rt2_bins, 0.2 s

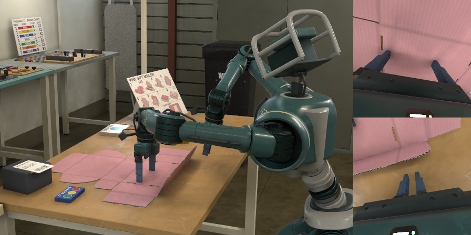R 352 -99 58, 18 2 -98, 2 -100 -2, 17. L 518 91 15, 1 0 -100, 2 -100 0, 110. Base. Camera -152 1648 660, 33 -91 -25, -94 -34 1

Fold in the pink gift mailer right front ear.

0 129 128 128 128 128 128 216 128 128 128 128 128 128 0 128 128 128
